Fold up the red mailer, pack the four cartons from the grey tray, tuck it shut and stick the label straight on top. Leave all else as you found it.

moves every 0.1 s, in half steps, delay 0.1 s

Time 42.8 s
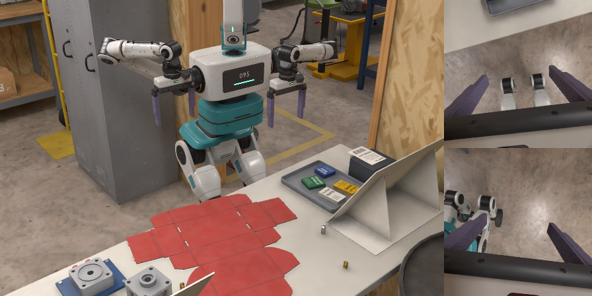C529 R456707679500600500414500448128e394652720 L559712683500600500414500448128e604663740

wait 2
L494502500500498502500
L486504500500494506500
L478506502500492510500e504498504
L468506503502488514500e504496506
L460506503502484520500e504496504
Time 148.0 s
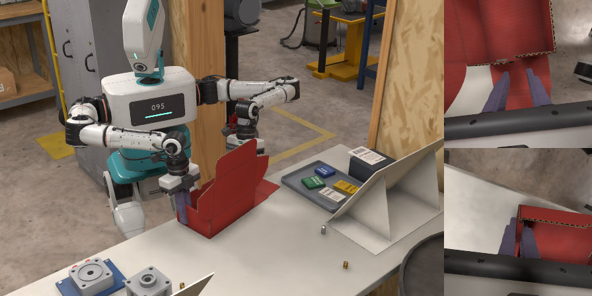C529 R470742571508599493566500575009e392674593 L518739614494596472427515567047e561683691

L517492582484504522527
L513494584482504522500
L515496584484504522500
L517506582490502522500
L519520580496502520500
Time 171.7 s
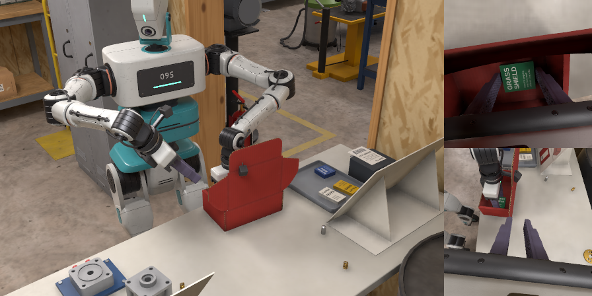C529 R481682541554576536550506413025e390642567 L507745586500600500414500449074e549659645

L500450500e506466504
L500406502
L504392504
L514402510
L542434527500498502500
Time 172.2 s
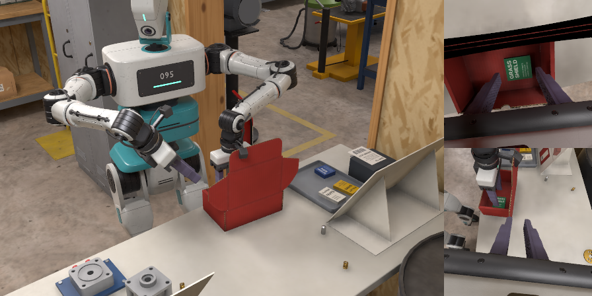C529 R481682541554576536550506413025e390642567 L507728586501600500414500449074e551650646

L569468547500496500500e549480563
L589492561502496500500e557488581
L599502568502496500500
L601506570502494500500
L601506570502494500500
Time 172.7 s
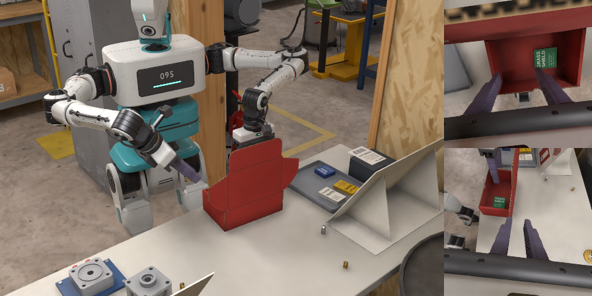C529 R481682541554576536550506413025e390642567 L527719600500600499415500447074e564646665

L603506568502496500500
L603506562502496500488e523506586
L607504550502492498500e515504574
L609502536500490498500e507502554
L614502520500490500500
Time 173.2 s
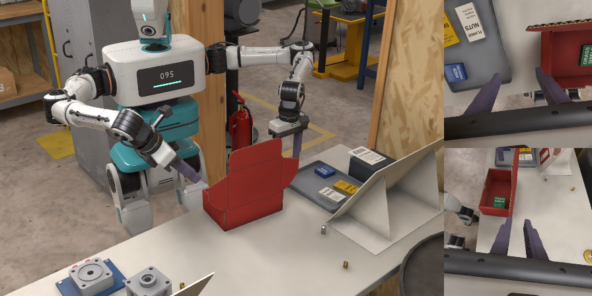C529 R481682541554576536550506413025e390642567 L556720617500600500418499442074e572648690

L618500504500488498500
L620500496502486498500
L622502490500486498500
L618504488500488498500
L608512490500488498500
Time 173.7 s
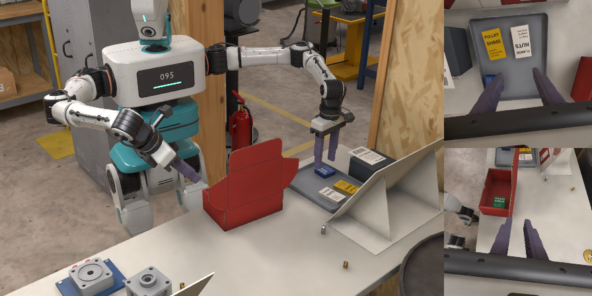C529 R481682541554576536550505413025e390642567 L589721619499600500426499433062e573650692

L572536493500492496500e495510464
L536556495500496496500e496516478
L512540496e498514490
L502514496e500506498
L500500498e500500502
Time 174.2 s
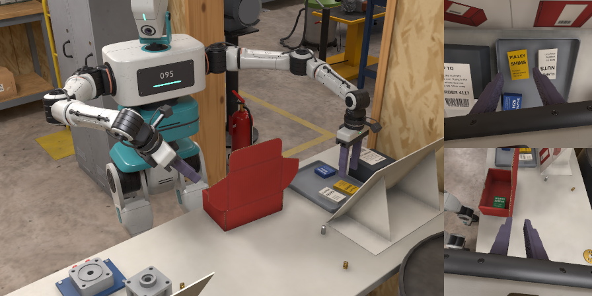C529 R481682541554577536550506413025e390642567 L606730618499600501430500428062e571654683

hold
hold
L502528496
L502554496498502500500
L500554498
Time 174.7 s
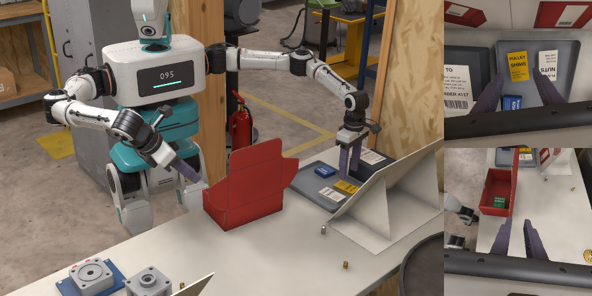C529 R481682541554576536550505413025e390642567 L606732618500600500430500428062e571655683

L500542500
L500536500
L500530500
L500518500
hold
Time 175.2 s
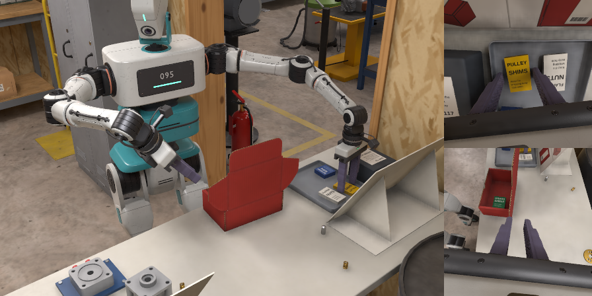C529 R481682541554576536550506413025e390642567 L606744617500600500430500429062e571660682

L500500500
L500500500500500500474
hold
L500500500
hold
hold
